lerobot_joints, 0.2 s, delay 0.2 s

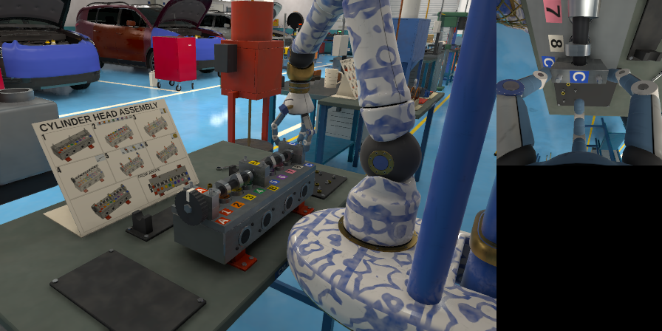R joints 3 14 -36 114 9 53 -16, 377 -228 179, 0 -2 -100, 88 -47 1, 73, tips 0 -52 147, 43 27 147, -26 15 144. Torso joints 511. Base. Camera -86 712 507, 52 -77 -37, -82 -57 2
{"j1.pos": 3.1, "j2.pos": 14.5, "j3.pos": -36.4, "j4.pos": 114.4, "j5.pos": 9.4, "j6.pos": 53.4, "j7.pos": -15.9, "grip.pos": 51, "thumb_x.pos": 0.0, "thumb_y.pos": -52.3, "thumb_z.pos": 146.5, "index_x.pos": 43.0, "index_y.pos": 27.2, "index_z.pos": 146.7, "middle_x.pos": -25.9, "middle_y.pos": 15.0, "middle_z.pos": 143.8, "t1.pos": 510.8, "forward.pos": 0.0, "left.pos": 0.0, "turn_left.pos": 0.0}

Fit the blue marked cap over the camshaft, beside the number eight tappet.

{"j1.pos": 3.3, "j2.pos": 14.5, "j3.pos": -36.4, "j4.pos": 114.2, "j5.pos": 9.4, "j6.pos": 53.5, "j7.pos": -16.2, "grip.pos": 56, "thumb_x.pos": 0.0, "thumb_y.pos": -55.5, "thumb_z.pos": 146.6, "index_x.pos": 46.4, "index_y.pos": 28.4, "index_z.pos": 146.8, "middle_x.pos": -29.4, "middle_y.pos": 17.2, "middle_z.pos": 143.9, "t1.pos": 510.8, "forward.pos": 0.0, "left.pos": 0.0, "turn_left.pos": 0.0}
